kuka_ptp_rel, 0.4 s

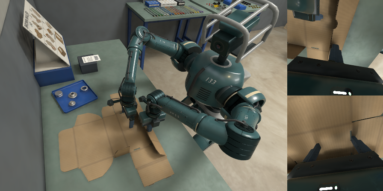R joints 116 14 -126 89 118 -64 61, 480 -55 15, 1 0 -100, 0 -100 0, 100. L joints 115 26 -111 106 108 -75 -19, 417 75 61, 2 0 -100, -100 5 -2, 0. Torso joints 247. Base. Camera 673 428 717, -35 -61 -71, -90 42 9

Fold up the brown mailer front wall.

R: PTP_REL {A1 -0.18, A2 -0.06, A3 0.05, A4 -0.39, A5 0.12, A6 -0.17, A7 -0.29}
L: PTP_REL {A1 -2.46, A2 -1.20, A3 -0.74, A4 -3.85, A5 0.30, A6 0.10, A7 -2.62}
L: GRIP(0.4)
